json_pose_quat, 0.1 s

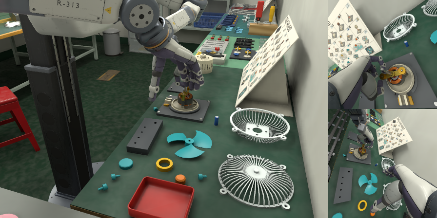R 458 -259 193, 0 -1 -100, 49 87 0, 96, tips 15 -12 123, 21 106 124, 4 106 125, -13 107 122, -28 104 102. L 431 34 63, -2 1 -100, -96 -26 2, 5, tips 7 -32 106, 29 -59 108, 6 -44 74, -10 -41 66, -22 -40 59. Base. Camera 628 -820 459, -28 83 -48, 95 32 0
{"right": {"position": [0.458, -0.259, 0.193], "rotation": [0.002, 0.255, 0.967, -0.003], "gripper": 0.096, "thumb": [0.015, -0.012, 0.123], "index": [0.021, 0.106, 0.124], "middle": [0.004, 0.106, 0.125], "ring": [-0.013, 0.107, 0.122], "little": [-0.028, 0.104, 0.102]}, "left": {"position": [0.431, 0.034, 0.063], "rotation": [0.002, 0.795, -0.606, -0.013], "gripper": 0.005, "thumb": [0.007, -0.032, 0.106], "index": [0.029, -0.059, 0.108], "middle": [0.006, -0.044, 0.074], "ring": [-0.010, -0.041, 0.066], "little": [-0.022, -0.040, 0.059]}, "base": [0.000, 0.000, 0.000]}

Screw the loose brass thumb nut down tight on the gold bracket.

{"left": {"gripper": 0.009, "thumb": [0.014, -0.029, 0.106], "index": [0.023, -0.064, 0.108], "ring": [-0.010, -0.041, 0.067], "little": [-0.021, -0.040, 0.059]}}
